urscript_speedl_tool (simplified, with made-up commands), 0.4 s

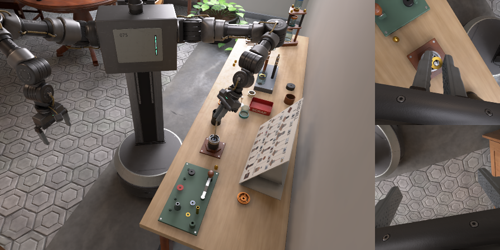R -512 802 748, 0 100 0, -44 0 -90, 110. L 163 821 883, -45 87 -20, -41 0 91, 16. Base. Camera 1764, 2 70 71, 100 -3 0

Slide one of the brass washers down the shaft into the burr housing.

right: speedl(in_tool([0.000, 0.000, 0.000, 0.00, 0.00, 0.00]), a=5)
right: rq_move(0)
left: speedl(in_tool([-0.023, 0.000, 0.043, 0.00, 0.00, 0.00]), a=5)
left: rq_move(224)
set_base([0.000, 0.000, 0.000])
